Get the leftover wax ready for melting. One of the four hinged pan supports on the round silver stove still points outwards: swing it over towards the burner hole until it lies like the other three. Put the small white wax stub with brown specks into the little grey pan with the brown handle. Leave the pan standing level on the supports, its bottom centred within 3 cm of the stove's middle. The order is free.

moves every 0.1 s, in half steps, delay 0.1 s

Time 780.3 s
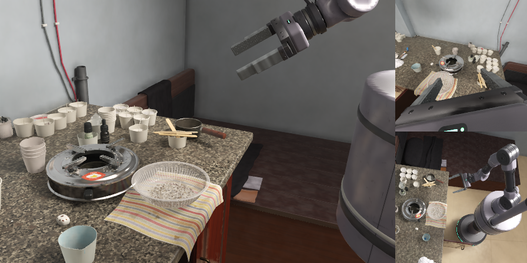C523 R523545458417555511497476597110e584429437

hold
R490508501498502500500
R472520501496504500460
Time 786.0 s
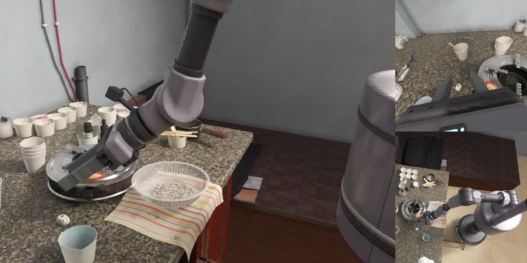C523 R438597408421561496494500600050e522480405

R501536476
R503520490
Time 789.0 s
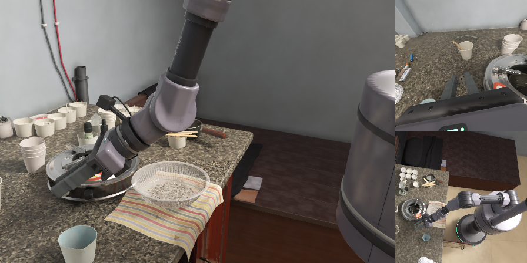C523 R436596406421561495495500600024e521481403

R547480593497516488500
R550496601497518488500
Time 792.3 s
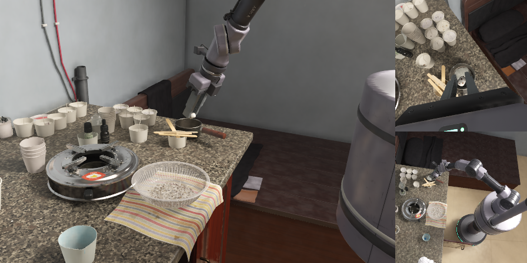C523 R497600519466590527563501577023e554482454

R489548507
R489548507
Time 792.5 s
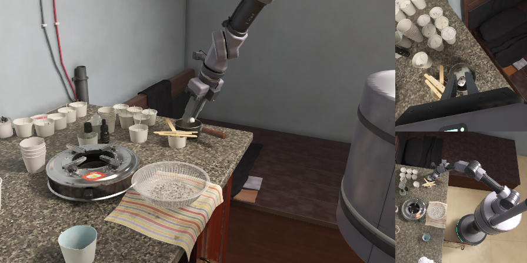C523 R496606520466590527563501577023e553490455

R493540507
R495532505502502500510
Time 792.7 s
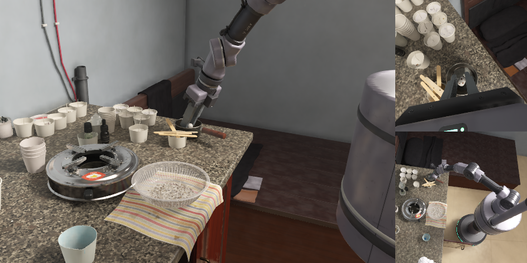C523 R495610520466590527563501577023e553493455

R496518502502502500505
hold
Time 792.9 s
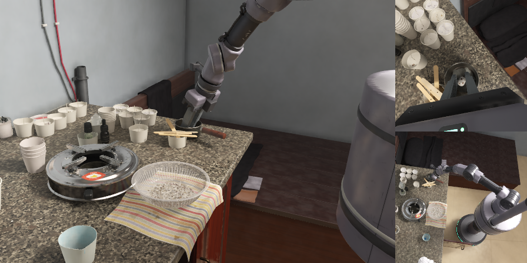C523 R494613521467590528564500577025e553498455

hold
hold
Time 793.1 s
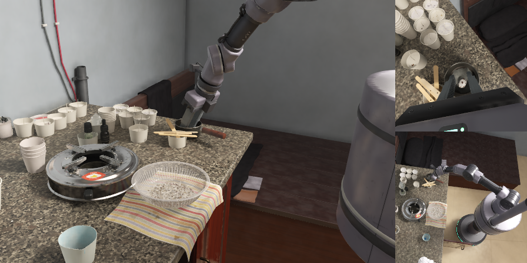C523 R494613521466590528564500577033e553498455

R500500500
hold
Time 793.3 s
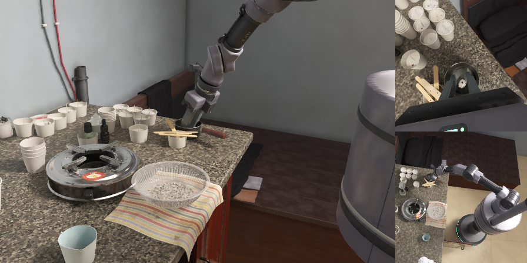C523 R494613521466590528564500577028e553498455

hold
R504482498
R507462495
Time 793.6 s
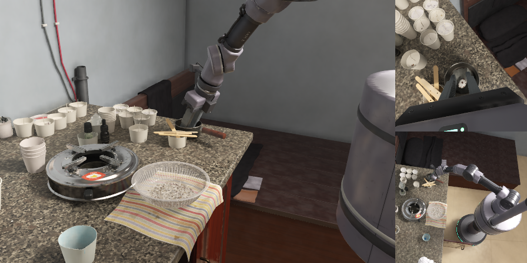C523 R494613521466590528564500577028e553498455

R511442493
R513432488
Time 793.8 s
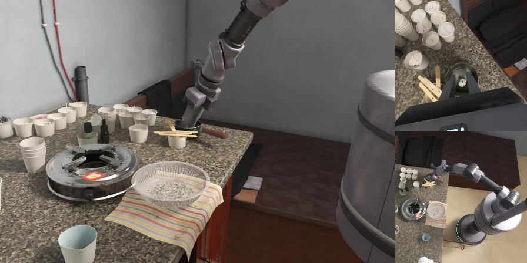C523 R495608520466590528564500577028e553489455

R516442486500498504500
R518460486503498506500
